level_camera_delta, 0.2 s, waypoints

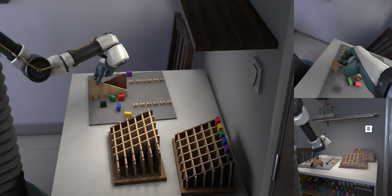R -222 964 1701, -40 91 2, -7 -5 100, 16, tips 15 31 124, 23 62 125, 7 62 125, -10 41 66, -21 39 59. Base. Camera 1067, -1 53 85, 100 1 0

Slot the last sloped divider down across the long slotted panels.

R501507500500500499501t501499500r500500500l500500500 B500500500
